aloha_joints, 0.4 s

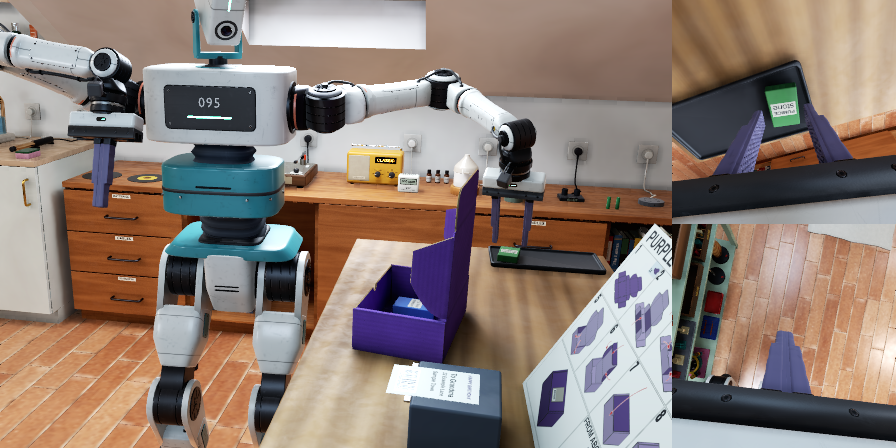R joints 121 42 -103 128 -86 81 -95, 405 -139 1028, 34 0 -94, 0 -100 0, 0. L joints 76 125 -91 98 -95 90 -40, 72 676 898, -29 7 -96, -24 -97 1, 55. Torso joints 351. Base. Camera 1582 434 1350, -96 -10 -28, -11 99 2
[1.329, 2.173, -1.591, 1.712, -1.654, 1.565, -0.697, 0.43, 2.120, 0.729, -1.789, 2.240, -1.504, 1.412, -1.650, 0.00, 0.351, 0.000, 0.000, 0.000]

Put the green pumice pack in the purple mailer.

[1.349, 2.173, -1.694, 1.702, -1.681, 1.474, -0.695, 0.44, 2.120, 0.729, -1.789, 2.240, -1.503, 1.413, -1.650, 0.00, 0.351, 0.000, 0.000, 0.000]
